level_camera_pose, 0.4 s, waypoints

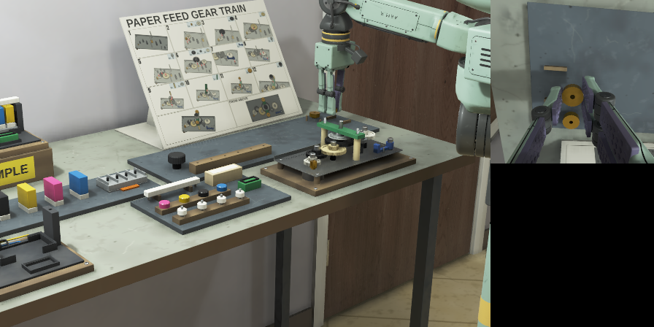R 207 516 1838, -1 100 0, -72 0 -69, 23. Base. Camera 570, 0 34 94, 100 -1 0
R552629710499600500428500431023 B500500500

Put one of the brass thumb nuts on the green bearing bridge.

R553618690500600499439499421001 B499500500
